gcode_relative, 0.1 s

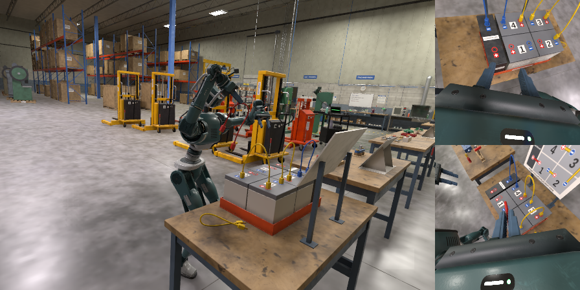R 381 -335 625, 55 51 -66, 68 -73 0, 6. L 437 143 448, 46 -54 -70, -77 -64 -1, 50. Base. Camera 766 -1572 665, -36 91 -22, 92 38 7

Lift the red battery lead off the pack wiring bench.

T1 G91 G1 X2.4 Y18.4 Z6.5 A0.3 B-0.3 C0.2 S0.0
